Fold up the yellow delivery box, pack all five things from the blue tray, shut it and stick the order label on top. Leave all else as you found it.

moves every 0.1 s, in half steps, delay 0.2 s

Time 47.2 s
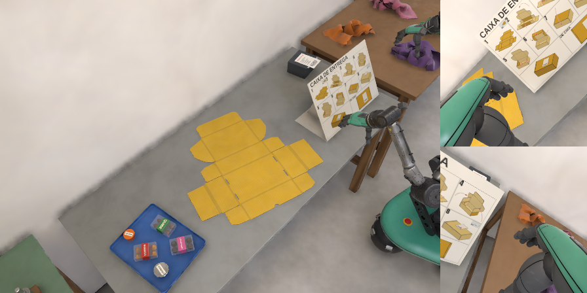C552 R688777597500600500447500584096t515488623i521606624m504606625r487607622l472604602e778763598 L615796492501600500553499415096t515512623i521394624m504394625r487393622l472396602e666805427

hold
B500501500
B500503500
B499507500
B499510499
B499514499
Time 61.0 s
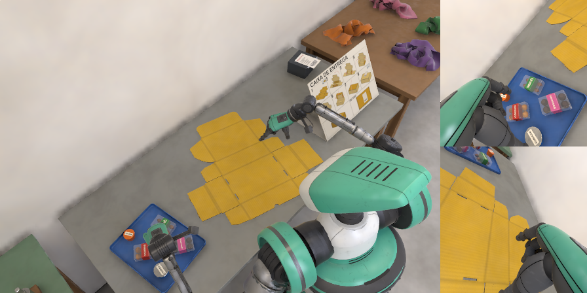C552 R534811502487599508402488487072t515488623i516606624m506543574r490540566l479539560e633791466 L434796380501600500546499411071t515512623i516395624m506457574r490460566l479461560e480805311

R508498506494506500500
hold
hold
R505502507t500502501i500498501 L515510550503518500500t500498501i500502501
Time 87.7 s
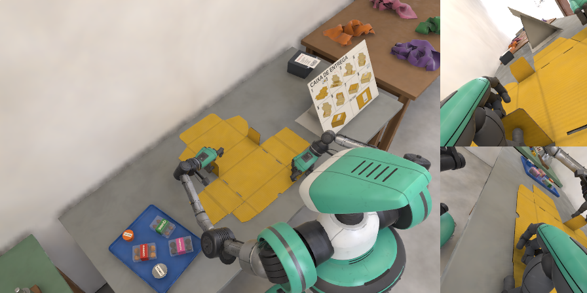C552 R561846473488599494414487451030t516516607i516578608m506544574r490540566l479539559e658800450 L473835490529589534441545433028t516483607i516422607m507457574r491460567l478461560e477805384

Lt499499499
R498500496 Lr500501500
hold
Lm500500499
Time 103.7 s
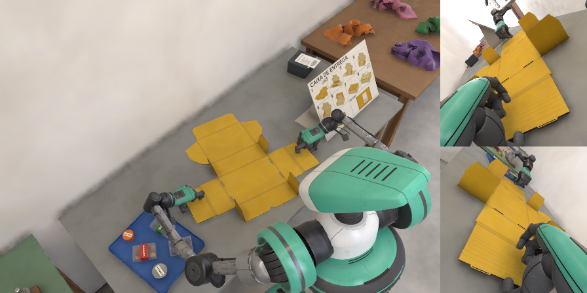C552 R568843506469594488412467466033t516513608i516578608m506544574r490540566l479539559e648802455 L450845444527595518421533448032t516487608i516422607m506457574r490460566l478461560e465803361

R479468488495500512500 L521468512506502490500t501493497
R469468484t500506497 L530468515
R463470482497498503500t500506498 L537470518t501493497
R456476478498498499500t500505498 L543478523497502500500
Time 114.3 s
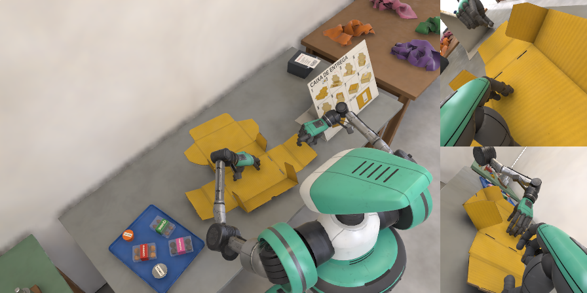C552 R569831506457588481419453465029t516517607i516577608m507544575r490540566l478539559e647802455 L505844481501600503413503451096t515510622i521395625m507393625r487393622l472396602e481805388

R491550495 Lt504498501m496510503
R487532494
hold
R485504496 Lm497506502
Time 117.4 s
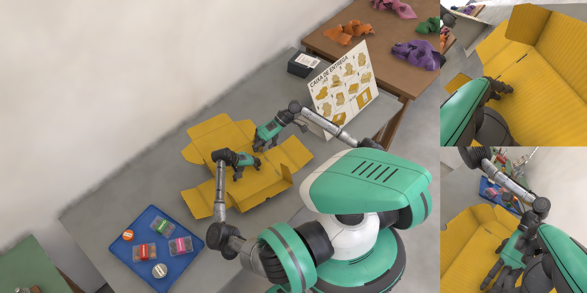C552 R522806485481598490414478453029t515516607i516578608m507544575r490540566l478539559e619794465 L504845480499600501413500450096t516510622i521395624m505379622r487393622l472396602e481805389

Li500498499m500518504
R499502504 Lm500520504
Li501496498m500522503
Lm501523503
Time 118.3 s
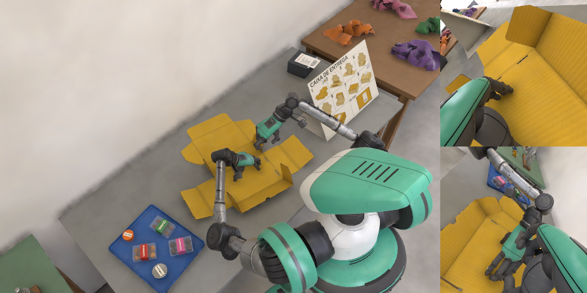C552 R525803486494600497412493452029t515516607i516578608m507544575r490540566l478539559e617787468 L505845481501600502413502451096t515512622i521393624m504390623r487393622l472396602e481805389

Li499500500m501521504
Li499499500m501521504
hold
Rt501499500i500501501 Lm501521504
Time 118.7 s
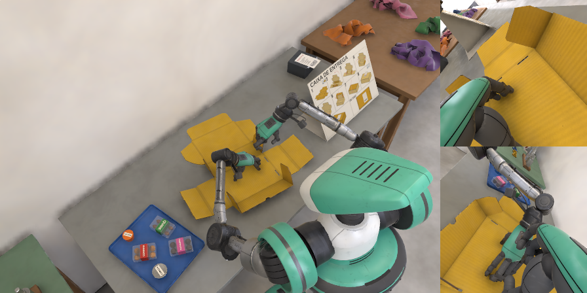C552 R524804485494600497412493452029t515516607i516578608m507544575r490540566l478539559e617787468 L505845481501600503413502451096t515512622i521396625m504392624r487393622l472396602e481805389

Rt502496507i500506509m499500510r500500503l501500501 Lm500522504
Rt503487514i501516516m498511531r499499521l501497511
Rt499479516i502520515m498540547r497522548l499507536
Rt496478509i504520507m498553540r496556551l494536547
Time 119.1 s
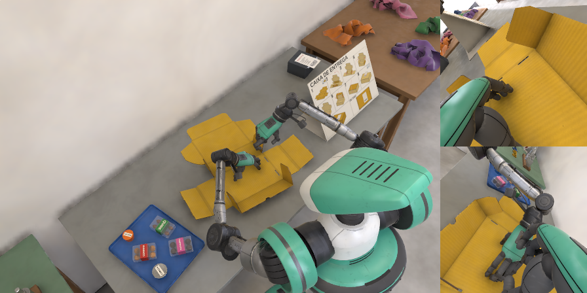C552 R524804485494600497412493452031t516515609i516580611m506543577r490540567l479539559e617787468 L505845481502600503413503451096t515512622i521394624m504393625r487393622l472396602e481805388

Rt498484502i505511501m499547519r498560533l492561533
Rt499492498i503505499m500527503r500542509l492555510 Lm501522502
Rt501497499m500514499r501521499l497533494
Rl501513494
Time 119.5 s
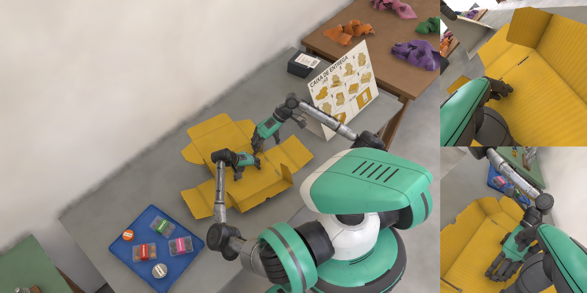C552 R524804485494600497412493452092t515491624i519604624m504592626r487585623l474570609e617787468 L505844481502600503413503451096t515512622i521394624m504393626r487393622l472396602e481805388

Rt500499500r500506499l501506497 Lt500496500
Rl501503498
Lt500496501
Lm500522502
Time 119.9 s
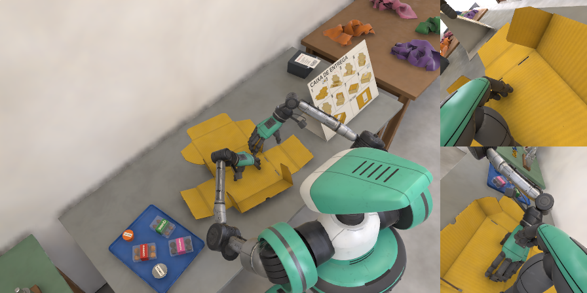C552 R524804485494600497412493452096t515488623i521605624m504606625r488606622l472603603e617787468 L505845481502600503413503451096t515512622i521394624m504393625r487393622l472396602e481805388

Lt500497501
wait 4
Lm501521502
Lt501497501
hold
hold
Lm500520502
hold
Lt501496501
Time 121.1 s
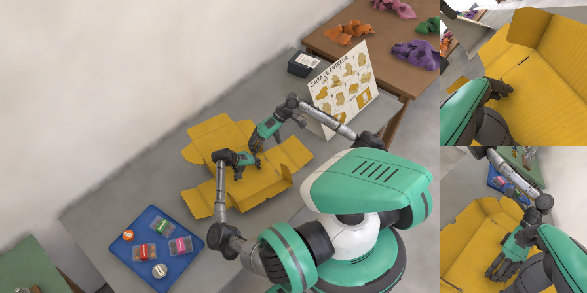C552 R524804485494600497412493452096t515487623i521605624m504606625r487607622l472602604e617787468 L506845481502600503413503451096t515511623i521394624m504394625r487393622l472396602e481805389

hold
hold
hold
Lm501520502
Lt502497500
hold
Lt502497501
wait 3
R533514526496502507500t500502500i500497501m500499500r500497500l500501500
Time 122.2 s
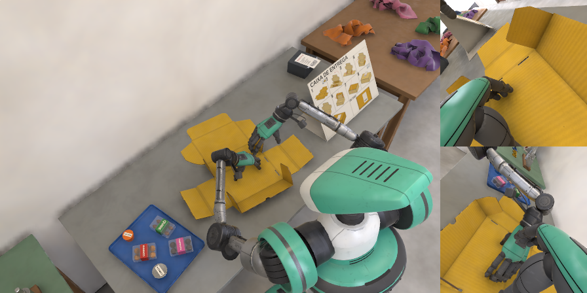C552 R524804485494600497412493452096t515487623i521605624m504606625r487607622l472602604e617787468 L505845481502600503413503451096t515511622i521394624m504394625r487393622l472396602e481805389

R569524548491502516500t500506502i500493502m500498500r500494500l500499501
R587530558488504521500t500502500i500495501r500498500
R584530558488504521500t500505501i500495500m500495500r500495500l500497502 Lt502498500m500518503
R581530556489504519500t500505500m500495500r500496500l500498501e561514484
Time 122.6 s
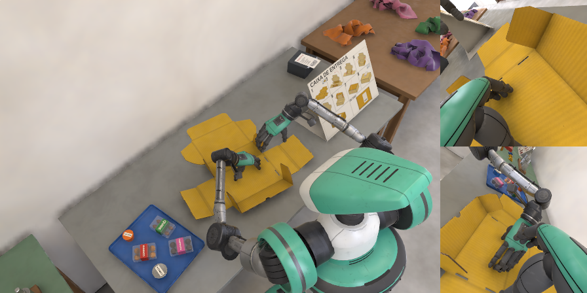C552 R532806490488599494413487453096t515490623i521603625m504605625r488604622l472602604e624790467 L505845481501600503413503451096t515510623i521394624m504395625r487393622l472396602e481805389

R580530555489504519500t500507500i500496500m500495500r500495500l500496502 Lm500515503
R575538551490502518500t500505500i500497500m500495500r500495500l500497501 Lm499514503
R569550546491502516500t500506500i500494500m500495500r500495500
R559560539493504515500m500495500r500495500l500497501 Lm499513503
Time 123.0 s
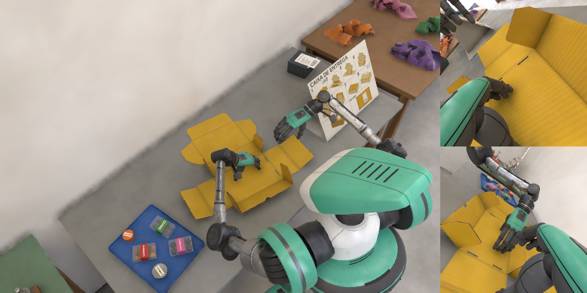C552 R552812503470594486415467459085t515497624i521596625m504599625r488598622l472597606e637794464 L505844481502600503413503451096t515510622i521394624m505397625r487393622l472396602e481805389

R548566533492504512500t500506500i500494500m500495500r500495500l499497501 Lm499512503
R531566519495504509500m500495500r500495500
R518564507498504506500t500506500i500495500m500495500r500495500l499498501 Lm499511503
R507560498499506502500m500495500r500495500 Lm499510503
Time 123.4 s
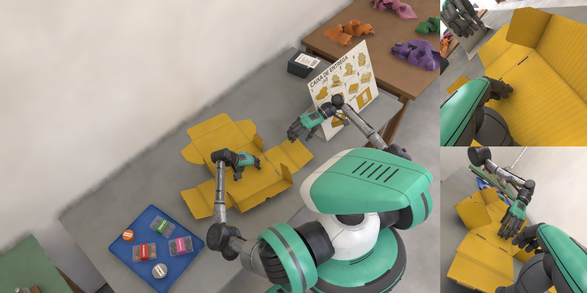C552 R563823510460590482418456462075t515502624i521591625m504594625r488592621l473590609e642798460 L505844481502600503413503451096t515510622i521394624m504397626r487393622l472396602e481805388

R501552496498508499500t500501500i501499500m500499500r500497500
R498532499t500506500i500496500m500498500 Lm499509503
R499514502t500501500i500499500m500497500 Lt503499500
R497504503m500497500 Lm499508503
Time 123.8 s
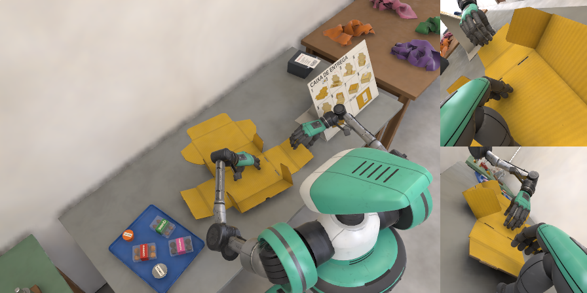C552 R566836509457588483418453467065t515507624i521586625m504588625r488586621l472588610e643802456 L505844481502600503413503451096t515510622i521394624m504397626r487393622l472396602e481805388

Lm499507502
hold
Lm498507502
Lm498506502
hold
R492500501500498500500t500501500i500499500r500497500l500499500 Lm498505502
R475494495497492503500t500506500i500496500m500499500l500497500
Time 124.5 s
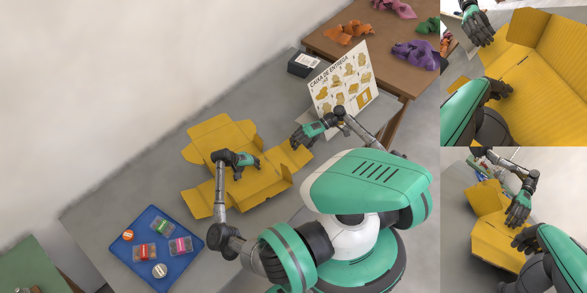C552 R565837509457589483418453467062t515509624i521585625m504586625r488586621l472588610e643803456 L505844480502600503413503452096t515509622i521394624m504396626r487393622l472396602e481805389

R461482488496488505500t500504500m500497500r500497500l500500499 Lt504499501m498504503
R458462485499490502500t500503500i500498500m500499500r500497500l500497499e487490512
R461446488501492498500t500507500i500496500m500497500r500495500l500495500e496484515
R462434489501494498500t500513499i500494500m500497500 Lm498503502
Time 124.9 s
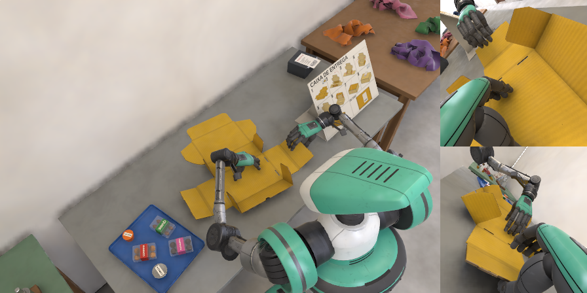C552 R561835507456587480421451464056t515512624i521582625m504585625r488584621l472586610e640803457 L505844480502600503413503452096t515509622i521394624m504396625r487393622l472396602e481805389

R461432488500496497500t500511499i500495500r500497500 Lm498502502
R455438482501498496500t500512498i500495499m500497499
R447446476502498494500t500504500i500499500m500499500
R440454472502500494500t500506499i500498500m500499500 Lm498501502
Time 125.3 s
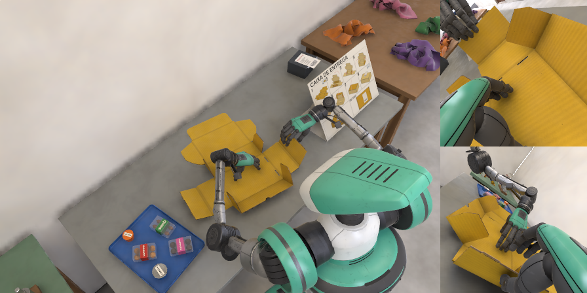C552 R552819503459589479421454459043t516521624i521576625m504581625r488579622l472581610e638799460 L505844480502600503413503452096t516509623i521394624m504396626r487393622l472396602e481805389

R434464470502500494500t500501500i500501500m500501500
R431476467502500494500t500505499i500499500m500499500 Lm498501501
R429484466502500494500t500497500i500503500m500501500 Lm498500501
R428494465t500501500i500497500m500495500r500497500l500497500e466496506 Lt502500500
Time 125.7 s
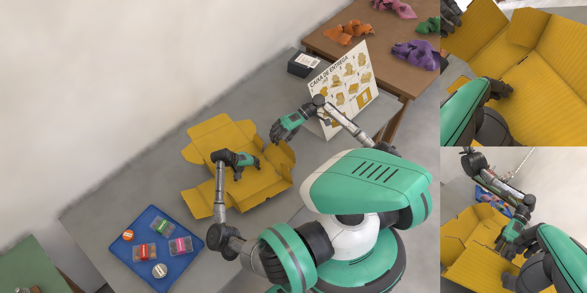C552 R539809496463591481420459458038t516524623i521575625m504580625r488579622l472581610e633797463 L505844480502600503413503452096t516509623i521394624m504395626r487393622l472396602e481805388

R428504465503500497500t500501500i500496500m500495500r500492500l500492500
R429516466503500497500 Lm498500502
R440510472504500493500t500503500i500497500m500497500r500494500l500494500
R472472489508500481500t500504500i500497500m500497500r500501500l500501500 Lt501500500m498499502
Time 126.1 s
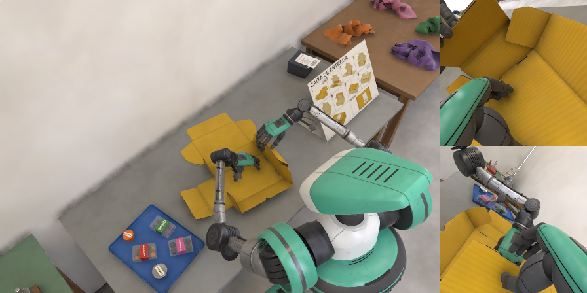C552 R524808487467593483418462457035t516524623i521572625m504576625r488574622l472576610e625797464 L505844480501600503413502451096t517509623i521394624m504395625r487393622l472396602e481805389

R498448506515502470500
R502472507519502466500t500499500i500501500m500501500r500504500l500504500
R497504503517500467500t499492500i500506500m500503500r500505500l500505500
R496510505510500479500t499489501i500508501m500505501r500505500l500505500 Lt501500500
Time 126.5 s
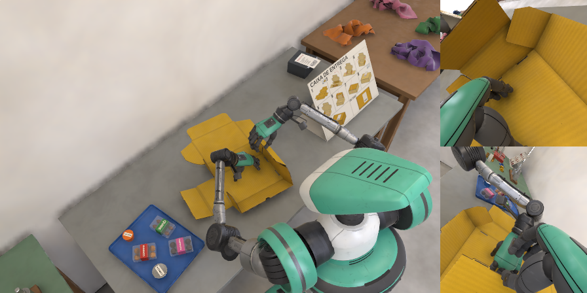C552 R520803484479597489414476455029t516527624i521569625m504573625r488572622l472574610e618791467 L505844480501600503413502451096t517509623i521394624m504395625r487393622l472396602e481805388

Lm498499501
Rm500502500
Lm498498501
hold
